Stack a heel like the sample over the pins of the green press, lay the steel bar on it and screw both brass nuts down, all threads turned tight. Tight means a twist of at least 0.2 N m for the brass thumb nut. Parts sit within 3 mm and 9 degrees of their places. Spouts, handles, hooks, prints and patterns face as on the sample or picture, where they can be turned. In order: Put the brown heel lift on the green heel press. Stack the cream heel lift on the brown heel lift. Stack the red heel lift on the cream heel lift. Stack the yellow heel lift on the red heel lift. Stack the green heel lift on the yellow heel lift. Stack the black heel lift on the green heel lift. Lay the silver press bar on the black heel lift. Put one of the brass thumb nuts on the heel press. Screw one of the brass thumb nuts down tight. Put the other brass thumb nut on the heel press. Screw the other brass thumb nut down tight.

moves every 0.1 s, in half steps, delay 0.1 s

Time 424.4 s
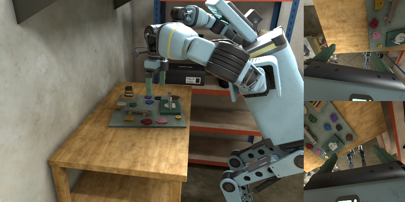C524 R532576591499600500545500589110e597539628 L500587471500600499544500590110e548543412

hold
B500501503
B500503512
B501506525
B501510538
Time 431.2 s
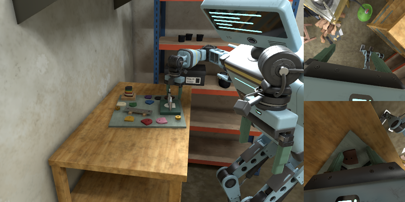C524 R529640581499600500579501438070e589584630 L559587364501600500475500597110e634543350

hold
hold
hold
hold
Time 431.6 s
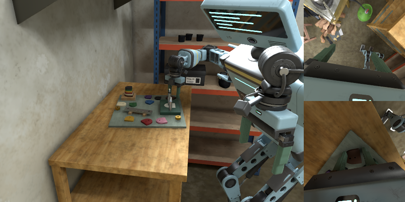C524 R529640581497600501579503438046e589584630 L559588364501600500475500597110e634543350

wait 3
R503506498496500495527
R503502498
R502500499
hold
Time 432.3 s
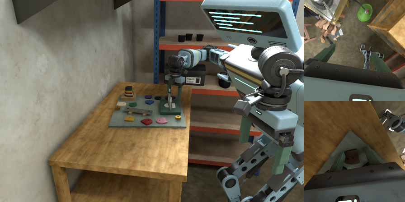C524 R529640581498600500579501438067e589584630 L559588364501600500475500597110e634543350

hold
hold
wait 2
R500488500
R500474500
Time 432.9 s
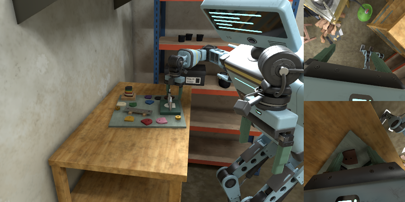C524 R529640581499600500579501438073e589584630 L559587364501600500475500597110e634543350

R500460500
R500456500
R502468499
R500482500
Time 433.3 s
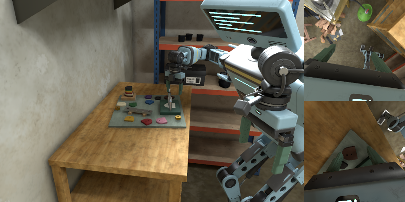C524 R529632581499600499579500438073e589584630 L559587364501600500475500597110e634543350

hold
hold
R500500500
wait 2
R494492499
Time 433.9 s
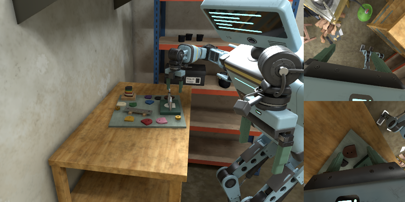C524 R529630581499600499579500438073e589583630 L559587364501600500475500597110e634543350

R489484498
R473490497
R460502497502500499496
R464520499
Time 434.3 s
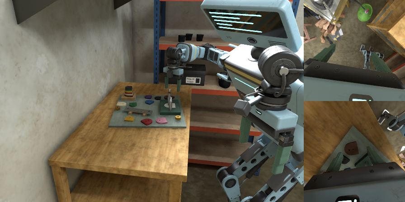C524 R526628581499600499579500438073e586582629 L559587364501600500475500597110e634543350

R479534498
R493532500
R500518500
R502508499
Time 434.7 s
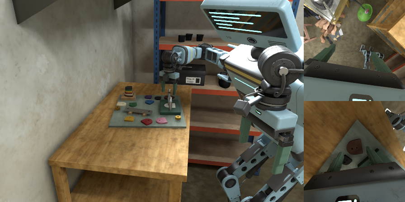C524 R521634581500600500579500438069e581581628 L559587364501600500475501597110e634543350

hold
hold
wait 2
R498514501
R498528501498502501500
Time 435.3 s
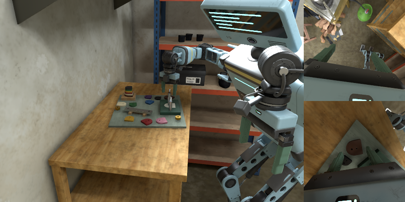C524 R521634580500600500579500438069e581581628 L559587364501600500475500597110e634543350

R501534502
R501530502
R500518500
hold
